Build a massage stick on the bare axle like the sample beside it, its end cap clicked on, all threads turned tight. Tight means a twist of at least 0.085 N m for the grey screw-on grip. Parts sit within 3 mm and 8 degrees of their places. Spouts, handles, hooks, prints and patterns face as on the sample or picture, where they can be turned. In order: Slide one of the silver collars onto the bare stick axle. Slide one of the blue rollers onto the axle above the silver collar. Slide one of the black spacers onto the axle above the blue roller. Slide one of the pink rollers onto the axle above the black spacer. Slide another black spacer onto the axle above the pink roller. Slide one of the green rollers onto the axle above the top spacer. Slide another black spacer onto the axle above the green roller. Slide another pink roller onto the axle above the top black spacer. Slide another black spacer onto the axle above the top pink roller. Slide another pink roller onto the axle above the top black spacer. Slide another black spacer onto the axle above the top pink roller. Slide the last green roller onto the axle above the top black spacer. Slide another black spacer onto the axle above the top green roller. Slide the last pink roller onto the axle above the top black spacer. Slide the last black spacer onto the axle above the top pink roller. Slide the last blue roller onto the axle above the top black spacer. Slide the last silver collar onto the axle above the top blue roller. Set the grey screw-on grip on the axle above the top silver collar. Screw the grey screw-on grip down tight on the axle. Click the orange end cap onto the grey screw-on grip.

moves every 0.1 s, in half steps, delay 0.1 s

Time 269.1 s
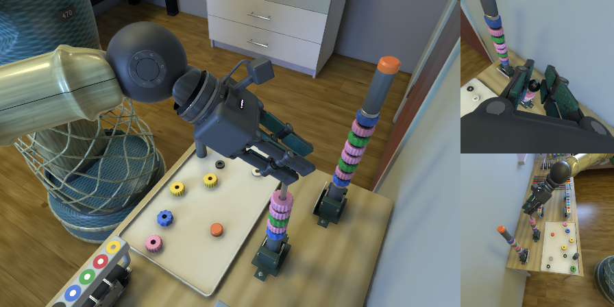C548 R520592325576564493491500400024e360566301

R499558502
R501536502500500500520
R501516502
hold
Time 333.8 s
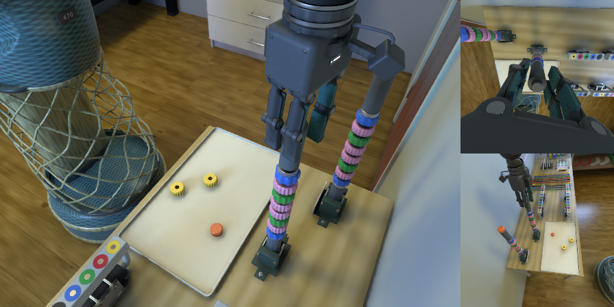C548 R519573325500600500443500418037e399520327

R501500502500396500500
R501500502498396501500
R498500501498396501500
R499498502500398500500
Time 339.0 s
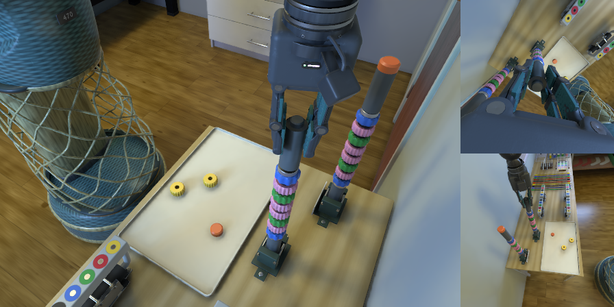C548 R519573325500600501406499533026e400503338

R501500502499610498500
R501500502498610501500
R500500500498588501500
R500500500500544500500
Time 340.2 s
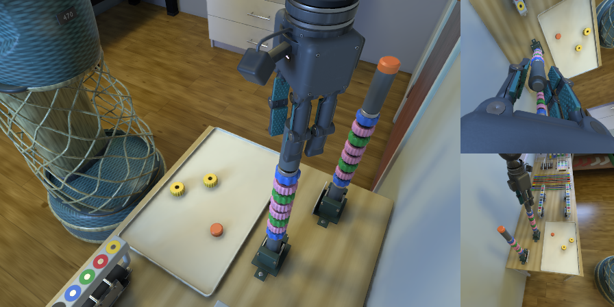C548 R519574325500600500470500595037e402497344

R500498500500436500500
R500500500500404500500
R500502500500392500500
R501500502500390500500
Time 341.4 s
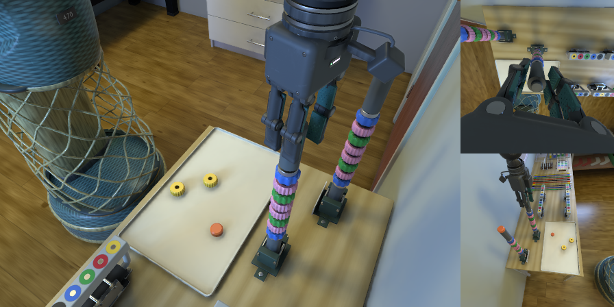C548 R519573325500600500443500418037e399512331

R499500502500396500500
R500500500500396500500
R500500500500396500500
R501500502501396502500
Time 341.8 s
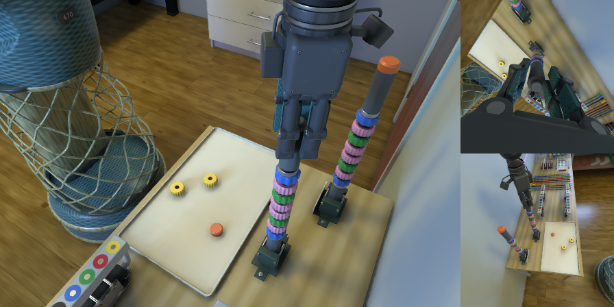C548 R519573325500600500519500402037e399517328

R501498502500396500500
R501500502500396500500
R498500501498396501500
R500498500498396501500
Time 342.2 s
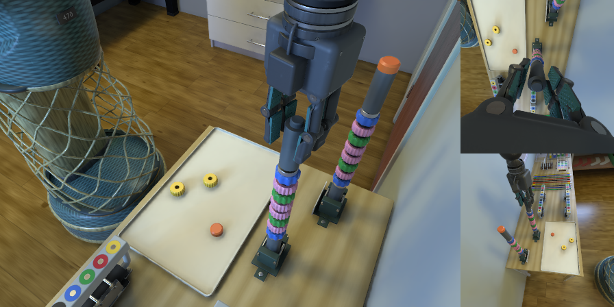C548 R519573325500600500583500444037e399521327

R501500502500396500500
R501500502500396500500
R500500500500396500500
R500500500500396500500
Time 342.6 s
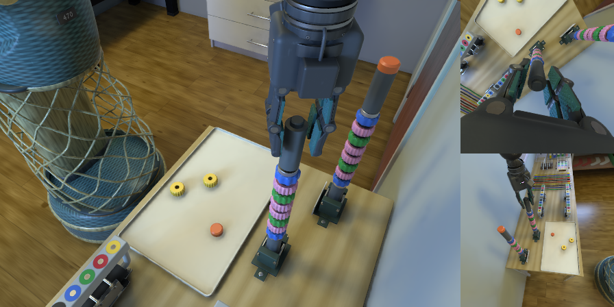C548 R519573325500600500598500520037e399524325

R501500502498396501500
R501500502498396501500
R499498502500396500500
R498498501500396500500
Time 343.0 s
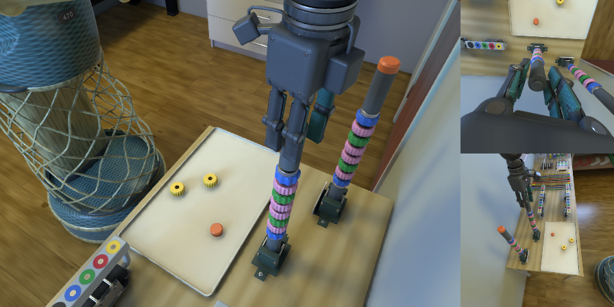C548 R519573325500600500554500584037e399528324

R500500500498408501500e505520494
R501500502498448501500
R501500502
hold
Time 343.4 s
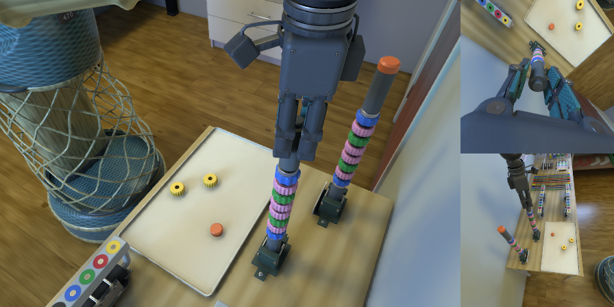C548 R519573325500600500514500599037e400530323

hold
R501500502500500500479
hold
hold
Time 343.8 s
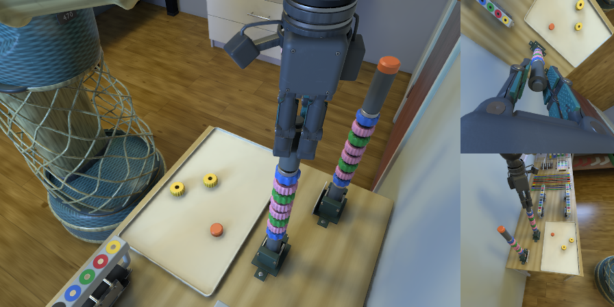C548 R519573325500600500514500599027e400530323

hold
R500498500500512500500
R500498500500550500500e500484506
R500498500500584500500
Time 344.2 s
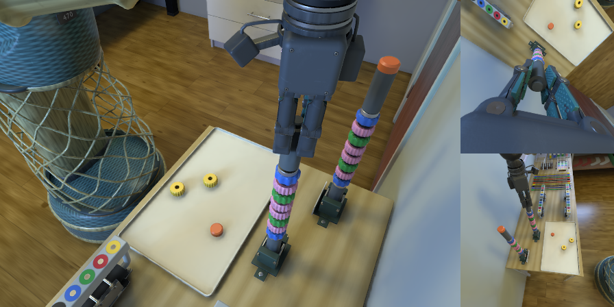C548 R519573325500600500531500595026e400529324

R500498500502598499500
R500498500502600499500
R500498500502602499500
R500498500502604499500
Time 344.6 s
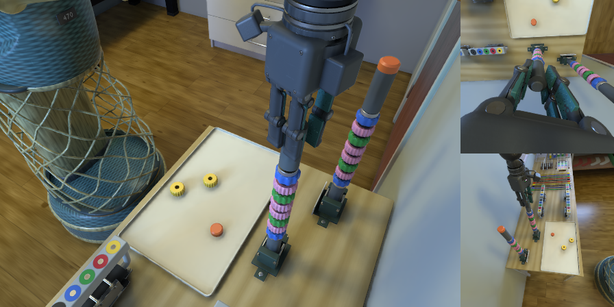C548 R519573325500600500588501548026e400525325

R501498502501604498500
R501498502501604498500
R500498500501604498500
R500498500499604498500
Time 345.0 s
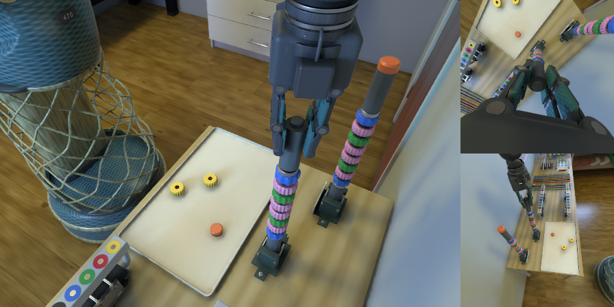C548 R519574325499600500596501471026e399522326

R500498500499606498500
R500498500499606498500
R502498501499604498500
R502498501499604498500
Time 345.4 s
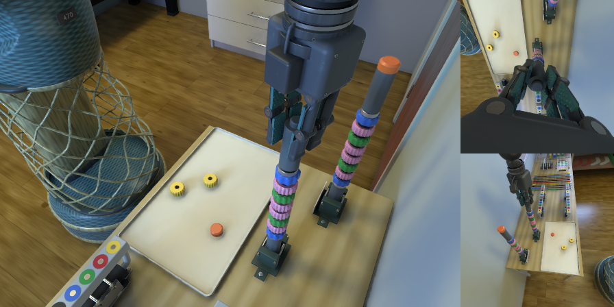C548 R519574325499600501546501411026e399518328

R502498499499604498500
R502498499499604498500
R502498499498606499500
R502498499498606499500
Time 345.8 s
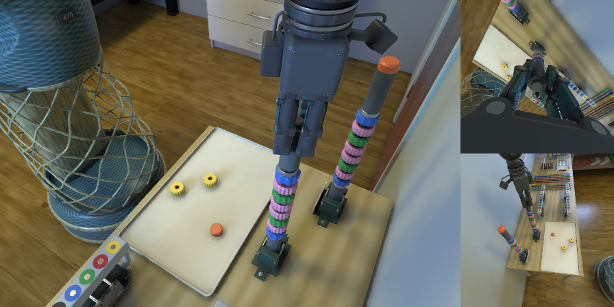C548 R519574325499600501469500405026e399514330

R502498499499604498500
R502498499498604499500
R502498499498604499500
R502498499498604501500
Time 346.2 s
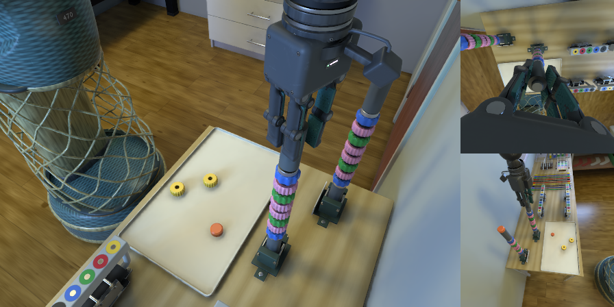C548 R519574325500600501410500456026e399509333

R502498499498604501500
R502498499498604501500
R500498500498604501500
R500498500500606500500
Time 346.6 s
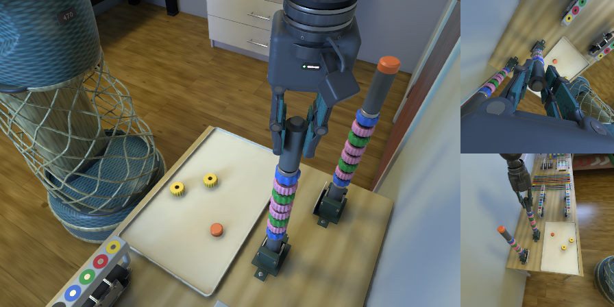C548 R519574325500600500406500533026e400504337

R500498500500610500500
R500498500500610500500e509466531
R500498500500606500500
R500498500500572500500
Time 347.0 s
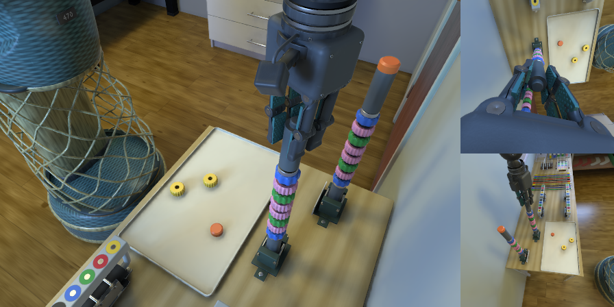C548 R519574325501600500460500592026e401498343

R500498500500528500500
hold
hold
R500498500500500500511
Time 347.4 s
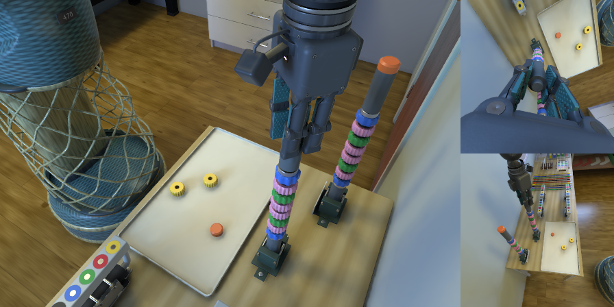C548 R519574325500600500472500596026e402497344

hold
hold
hold
R501500502498482501500
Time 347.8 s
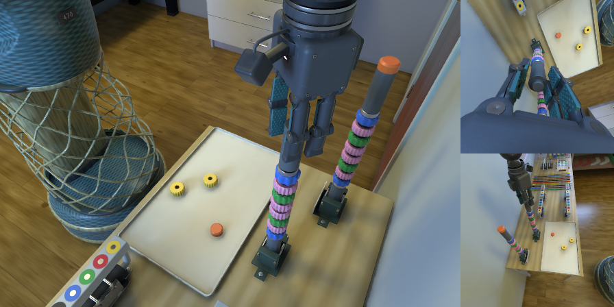C548 R519574325500600500472500596037e402497344

R501500502498440501500
R500500500500406500500
R500502500501392502500
R498500501501390502500
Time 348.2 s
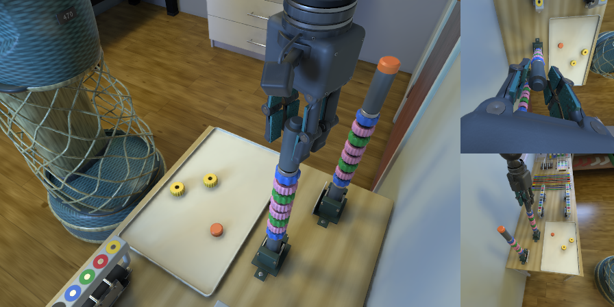C548 R519574325500600500422500562037e401501340

R501500502500394500500
R501500502500396500500
R500500500500396500500
R500500500500396500500
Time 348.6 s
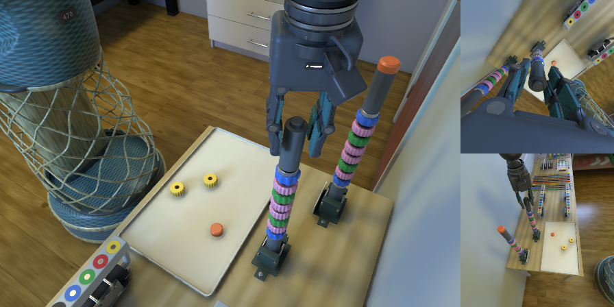C548 R519574325500600500401500487037e400507335

R501498502500396500500
R499500502500396500500
R499500502500396500500
R500500500500396500500
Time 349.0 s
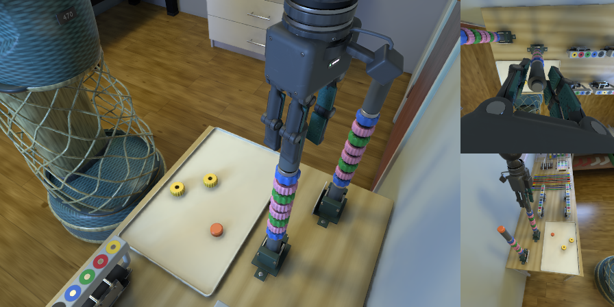C548 R519574325500600500440500420037e399512331

R500500500500396500500
R501500502500396500500
R501500502500396500500
R501500502500396500500
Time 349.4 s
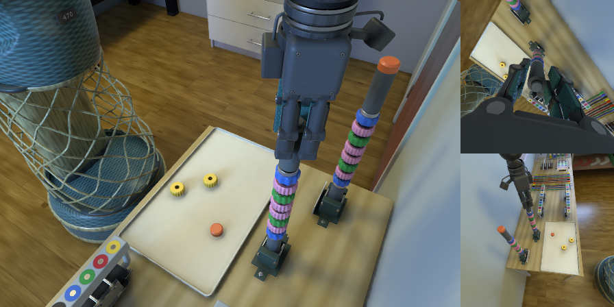C548 R519574325500600500515500401037e399517328

R500498500500396500500
R500500500500396500500
R500500500498396501500
R501498502498396501500
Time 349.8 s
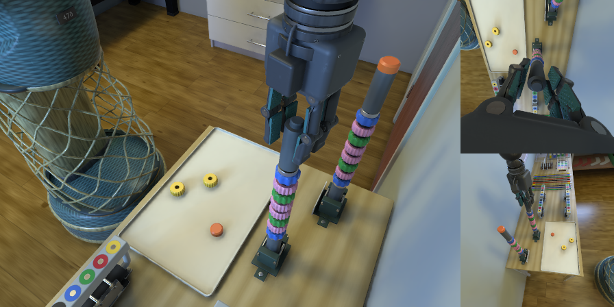C548 R519574325500600500581500441037e399521327

R499500502500396500500
R498500501500396500500
R500500500500396500500
R501500502500396500500
